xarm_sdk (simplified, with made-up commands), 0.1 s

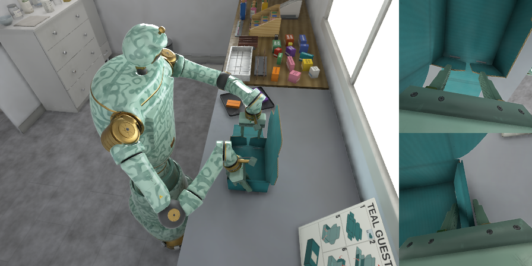R 530 -166 37, 51 -8 -86, 8 -99 14, 33. L 518 75 83, 1 0 -100, -100 -3 -1, 64. Base. Camera 510 -737 927, -20 67 -72, 98 21 -7
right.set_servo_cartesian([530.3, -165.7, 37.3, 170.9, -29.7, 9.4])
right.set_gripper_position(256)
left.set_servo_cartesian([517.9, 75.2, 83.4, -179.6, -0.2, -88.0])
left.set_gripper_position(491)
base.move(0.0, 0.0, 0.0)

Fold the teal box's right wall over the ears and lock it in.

right.set_servo_cartesian([534.0, -171.7, 34.5, 169.8, -32.6, 10.5])
right.set_gripper_position(112)
left.set_servo_cartesian([516.4, 75.8, 70.9, -180.2, 0.1, -88.0])
left.set_gripper_position(508)
base.move(0.0, -0.1, 0.0)
